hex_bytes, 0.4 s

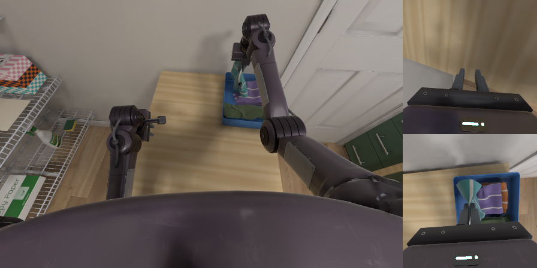R 180 487 610, 3 96 27, 99 0 -10, 4. L -210 577 338, 3 94 34, -1 34 -94, 25. Base. Camera 1414, 0 87 49, 100 0 0

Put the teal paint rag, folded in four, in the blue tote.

7CF7208B7800800800FFF800800800800800800C6D800800800
